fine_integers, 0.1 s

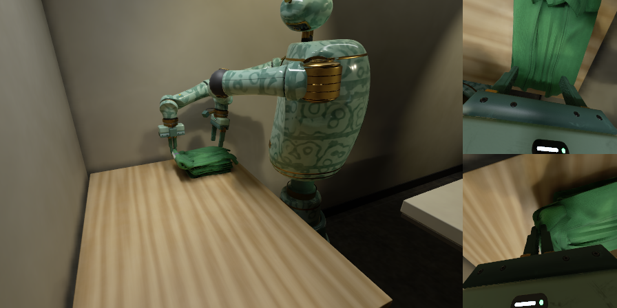R 588 -107 108, -2 5 -100, -88 -48 -1, 6. L 387 -154 140, 14 8 -99, 50 -87 0, 83. Base. Camera 237 946 560, 7 -91 -40, -100 -7 0
58759,-10662,10810,-26764,15800,582,620,38685,-15436,13980,-29829,-7908,-2492,8277,0,0,0

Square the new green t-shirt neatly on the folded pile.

58758,-10617,10825,-26751,15810,581,419,38028,-16112,12538,-29934,-7938,-2131,8278,10,-10,-1
